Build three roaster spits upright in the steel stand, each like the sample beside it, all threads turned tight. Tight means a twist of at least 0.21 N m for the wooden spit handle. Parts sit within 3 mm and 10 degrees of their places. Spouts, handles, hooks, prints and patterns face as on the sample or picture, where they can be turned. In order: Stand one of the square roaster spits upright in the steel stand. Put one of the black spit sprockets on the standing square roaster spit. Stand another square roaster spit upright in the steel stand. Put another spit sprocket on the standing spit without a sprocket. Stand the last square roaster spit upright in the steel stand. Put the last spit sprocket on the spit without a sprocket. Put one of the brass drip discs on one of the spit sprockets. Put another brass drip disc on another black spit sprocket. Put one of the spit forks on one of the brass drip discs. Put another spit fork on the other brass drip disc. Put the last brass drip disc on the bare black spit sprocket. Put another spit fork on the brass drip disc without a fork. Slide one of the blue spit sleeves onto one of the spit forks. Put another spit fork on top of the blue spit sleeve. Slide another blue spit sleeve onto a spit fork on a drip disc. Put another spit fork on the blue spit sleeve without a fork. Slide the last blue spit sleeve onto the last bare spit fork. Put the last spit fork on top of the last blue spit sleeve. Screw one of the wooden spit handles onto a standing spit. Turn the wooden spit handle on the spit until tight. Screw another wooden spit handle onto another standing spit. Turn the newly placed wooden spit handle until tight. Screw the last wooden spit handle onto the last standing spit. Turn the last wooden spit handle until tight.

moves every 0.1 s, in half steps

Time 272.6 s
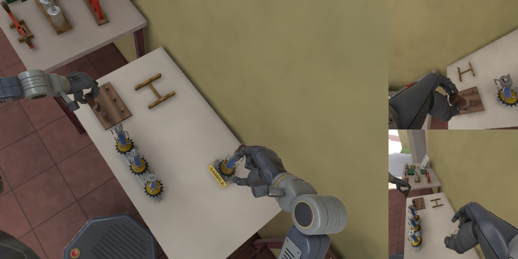C567 R543661288457590505512500599024t515520624i515574625m507543574r490540566l478539560e557664199 L430722365500600500438500422022t515472624i524436625m506435625r490457556l478458551e341654317

R499462496e501462502 L499462496e503462501
R499464498e501464502 L499464496e503464501
R499462498e501464502 L499462498e503464501
R499460498e501462502 L499460498e503462501
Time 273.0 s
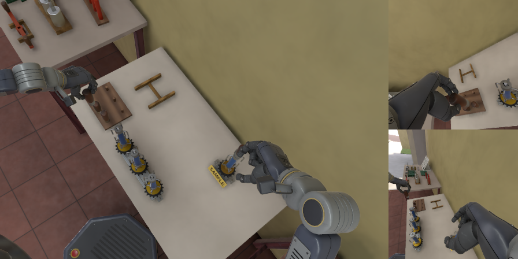C567 R543652288457590505512500599024t515520624i515574625m507543574r490540566l478539560e557656199 L430714365500600500438500422022t515472624i524436625m506435625r490457556l478458551e341645317

R499460496e501460502 L497458499e503460501
R497462497e501462502 L497460499e503462501
R497464497e501464502 L499462498e503464503
R499466498e501466502 L499466498e503466503
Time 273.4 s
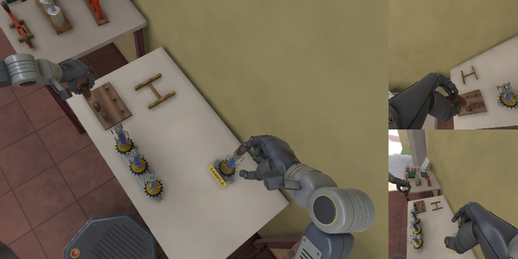C567 R543644287457590505512500599024t515520624i515574625m507543574r490540566l478539560e557647199 L430706365500600500438500422022t515472624i524436625m506435625r490457556l478458551e341637317

R499466498e501466502 L499466498e503468503
R499468498e499468503 L499466498e503470501
R499474496e497472499 L499474496t502484496i498509498e503472503
R499484496e497482499 L499484496e503480503
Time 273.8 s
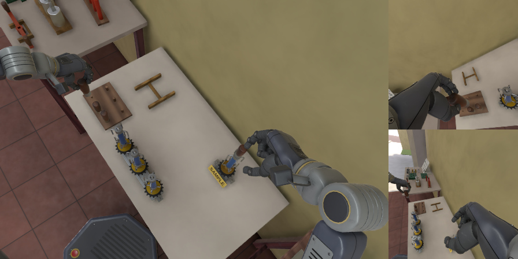C567 R543637288457590505512500599024t515520624i515574625m507543574r490540566l478539560e557640199 L430699365500600500438500422022t515472624i524436625m506435625r490457556l478458551e341630317

hold
L499498498
hold
hold
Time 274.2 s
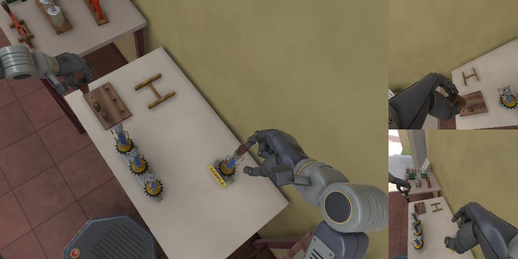C567 R544637288457590505512500599024t515520624i515574625m507543574r490540566l478539560e557640198 L430699365500600500438500422022t515473624i524436625m506435625r490457556l478458551e341629317

hold
L513498481
L528502462
L542506447
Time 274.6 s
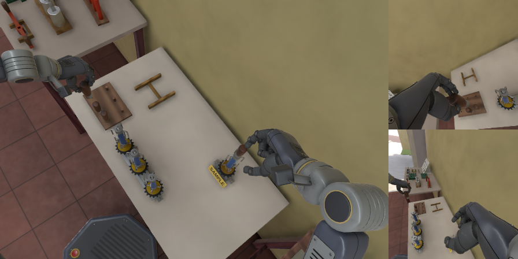C567 R543637288457590505512500599024t515520624i515574625m507543574r490540566l478539560e557640198 L433699361500600500438500422022t515473624i524436625m506435625r490457556l478458551e342631317

L552508438
L560510429e539544530
L564512423e551546536
L565512421e562550537
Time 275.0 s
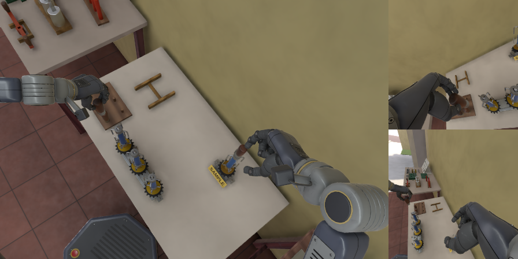C567 R544637287457590505512500599024t515520624i515574625m507543574r490540566l478539560e557640198 L446702347500600500438500422022t515473624i524436625m506435625r490457556l478458551e350641323

L565510421
L565512421
L565512419e591554530
L565512419e600548525
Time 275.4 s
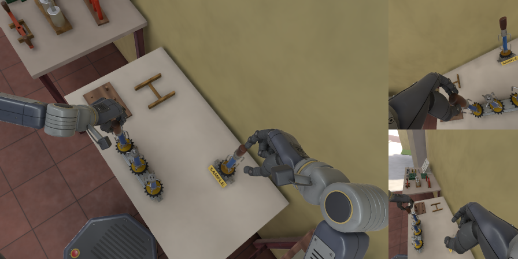C567 R544637287457590505512500599024t515520624i515574625m507543574r490540566l478539560e557640198 L461705329500600500438500422022t515473624i524436625m506435625r490457556l478458551e368654330

L565512421e606548517
L566512423e609548508
L564512423e608544498
L559510427e600536490
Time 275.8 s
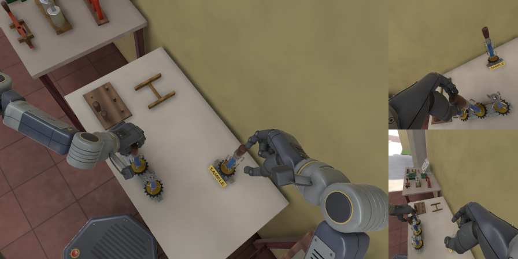C567 R544637287457590505512500599024t515520624i515574625m507543574r490540566l478539560e557640198 L476708312500600500438500422022t515473624i524436625m506435625r490457556l478458551e391664332

L551508436e587528483
L540506448e568520483
L529506459e550512486
L514502479e527506494
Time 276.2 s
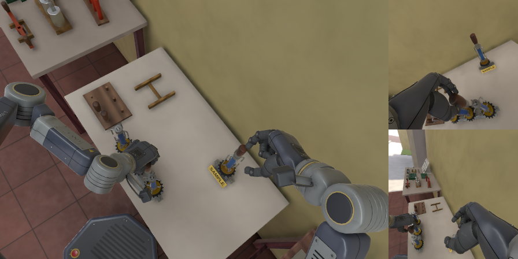C567 R544637287457590505512500599024t515520624i515574625m507543574r490540566l478539560e557640198 L486710301500600500438500422022t515473624i524436625m506435625r490457556l478458551e408669328

hold
L496498501
hold
hold
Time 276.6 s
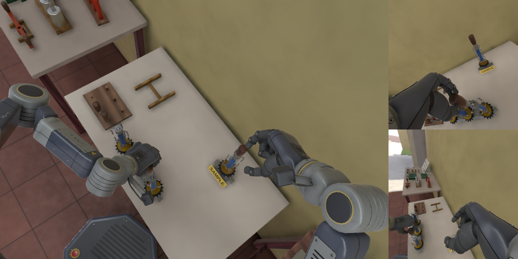C567 R544637287457590505512500599024t515520624i515574625m507543574r490540566l478539560e557640198 L486710300500600500438500422022t515473624i524436625m506435625r490457556l478458551e409669328

hold
hold
L496500501
L494500502
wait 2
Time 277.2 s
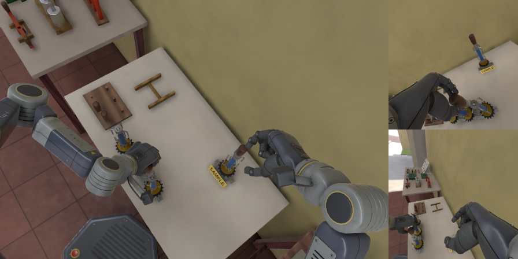C567 R544637287457590505512500599024t515520624i515574625m507543574r490540566l478539560e557640198 L486710300500600500438500422022t515473624i524436625m506435625r490457556l478458551e408669328

hold
L505506490
L512512484
L510516486
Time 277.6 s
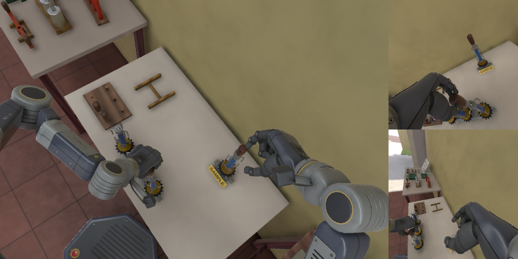C567 R544637287457590505512500599024t515520624i515574625m507543574r490540566l478539560e557640198 L488712298500600500438500422022t515473624i524436625m506435625r490457556l478458551e410670327

L504516492
L499514496
L496512499
L496514501t501484495i498509496m500507497
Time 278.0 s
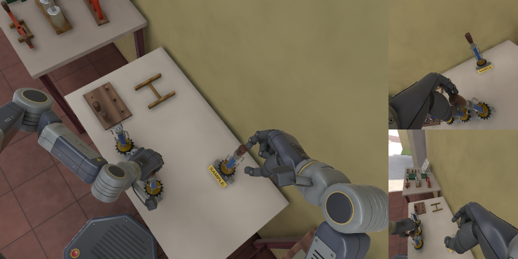C567 R544637287457590505512500599024t515520624i515574625m507543574r490540566l478539560e557640198 L488715298500600500438500422022t515473624i524436625m506435625r490457556l478458551e410672326

L496514501
L497512499
L497512499
hold
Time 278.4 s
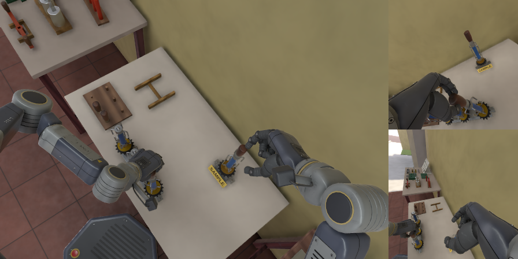C567 R544637287457590505512500599024t515520624i515574625m507543574r490540566l478539560e557640198 L488719298500600500438500422022t514473624i523436624m506435625r490457556l478458551e409672325

hold
L497498499
hold
L497498499500504500500
L497498499500524500500e484478522
L497498499500548500500
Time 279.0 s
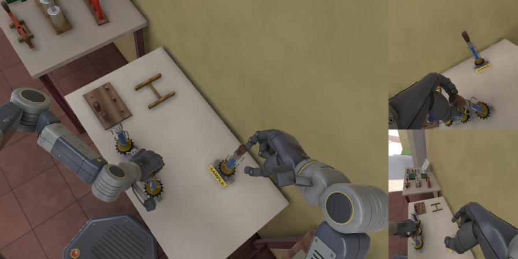C567 R544637287457590505512500599024t515520624i515574625m507543574r490540566l478539560e557640198 L488719298500600500432500427022t515473624i523436625m506435625r490457556l478458551e408671327

L496498501500574500500e454434554
L496498499499592498500
L496500499499600498500e471384561
L495500497498598501500t500483496i499508498
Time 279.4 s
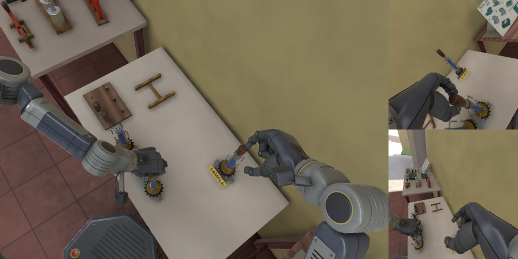C567 R544637287457590505512500599024t515520624i515574625m507543574r490540566l478539560e557640198 L488719297500600501401500483022t515473624i523436624m506435625r490457556l478458551e400652339

L498500501498574501500
L500498500499550498500
L499500498499540498500e553406509
L497500497498536501500
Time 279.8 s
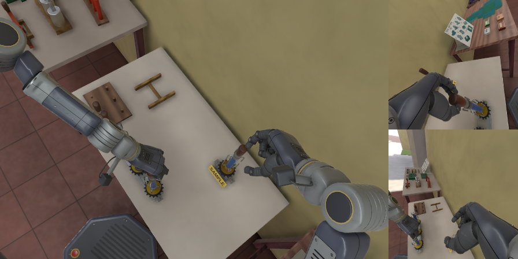C567 R544637287457590505512500599024t515520624i515574625m507543574r490540566l478539560e557640198 L488719297500600500404500529022t514472624i523436625m506435625r490457556l478458551e408628345

L495502497498536501500e615364472
L503498503501530497500
L506498505501522497500e585424457
L501498496499520498500e539472477
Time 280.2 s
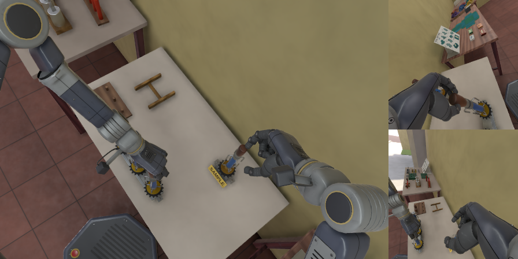C567 R544637287457590505512500599024t515520624i515574625m507543574r490540566l478539560e557640198 L489719298501600501413501549022t514472624i523436625m506434625r490457556l478458551e428605338

L492498494498520501500e514492491
L491500499499518503500e509500495
L494500500500518500500e509500495
L497498499500518500500e511500495
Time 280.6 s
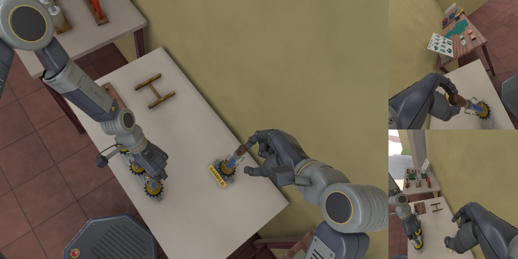C567 R543637287457590505512500599024t515520624i515574625m507543574r490540566l478539560e557640198 L488719298500600500421500561022t514472624i523436625m506434625r490457556l478458551e431604336

L499498498500518500500
L499500498500518500500e506502498
L497500499500516500500
L497498499499516498500
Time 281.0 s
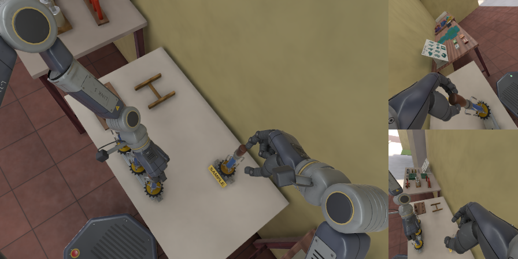C567 R544637287457590505512500599024t515520624i515574625m507543574r490540566l478539560e557640198 L488719298500600500430500571022t514472624i523436625m506434625r490457556l478458551e432604336

L497498499499532498500e511508496
L499498496499564498500e520522496
L499498496500590500500e521546500
L497500499500600500500e516566503
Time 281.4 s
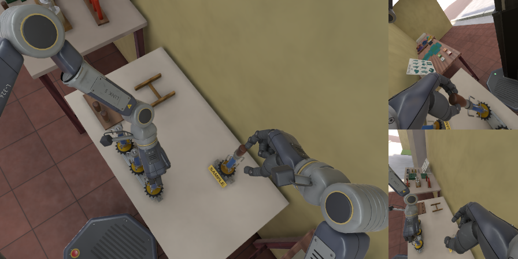C567 R544637287457590505512500599024t515520624i515574625m507543574r490540566l478539560e557640198 L488719297501600500468501595022t514472624i523436625m506434625r490457556l478458551e435609335

L496500501500600500500e522576497
L496500501500600500500e534576487
Re501500502 L496500499502600499500e551558469
L496500499502602499500
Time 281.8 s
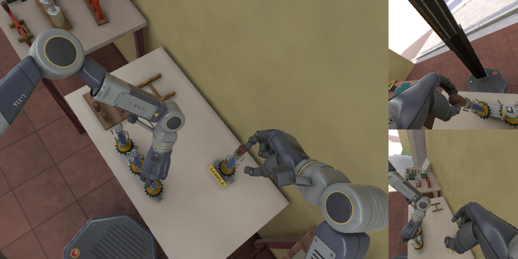C567 R544637287457590505512500599024t515520624i515574625m507543574r490540566l478539560e557640198 L488719298501600500542500591022t514472624i523436625m506434625r490457556l478458551e442623332

L497500497500602500500t502484495m500508497e565524448
L498500494500602500500
L499500496500594500500
L497500499500576500500
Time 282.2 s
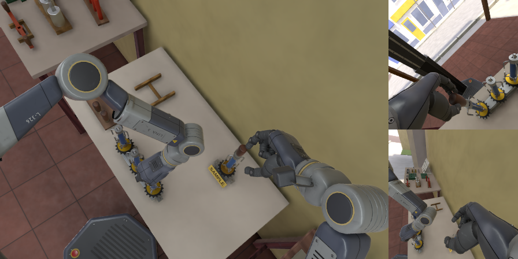C567 R544637287457590505512500599024t515520624i515574625m507543574r490540566l478539560e557640198 L488719298500600500593500537022t515472624i523435625m506435625r490457556l478458551e455625322

L497498499500552500500
L495498497500526500500
hold
hold
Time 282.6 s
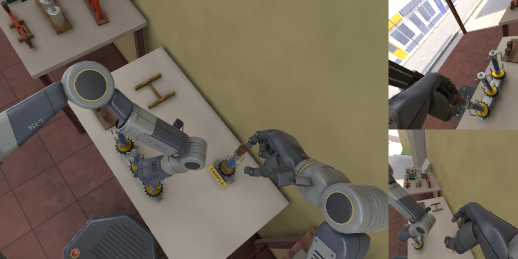C567 R544637287457590505512500599024t515520624i515574625m507543574r490540566l478539560e557640198 L488719298500600500599500513022t515472624i523435625m506435625r490457556l478458551e458624318

hold
hold
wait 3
L496500499t500490498i499505499m500505499
L496500499500494500500t500498500i500501500m500501500
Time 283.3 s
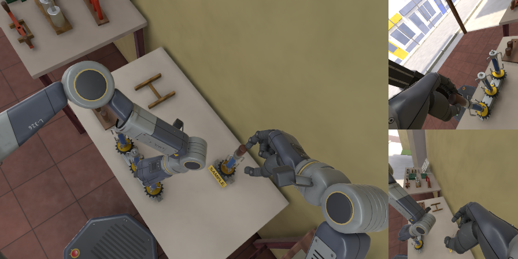C567 R544637287457590505512500599024t515520624i515574625m507543574r490540566l478539560e557640198 L488719298500600500599500514022t515472624i523435625m506434625r490457556l478458551e458624318

L497500499500476500500t500501500i500499500m500499500
L497500499500452500500t500502500i500497500m500497500
L496500499500428500500t501503500i500496500m500496500
L496500499499408498500t501505500i500494500m500495500r500501501l500501501
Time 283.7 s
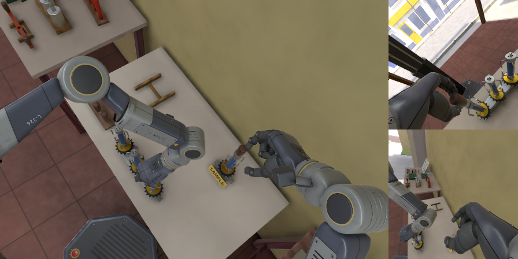C567 R544637287457590505512500599024t515520624i515574625m507543574r490540566l478539560e557640198 L488719297500600500588500547029t515475625i523432625m506431625r490457556l478458551e454626323

L496500499499400498500t500504500m500496500r500501502
L496498499500400500500r500502506l500501504
L496498499500400500500r500501504l500501503
L497498499499400498500l501501506
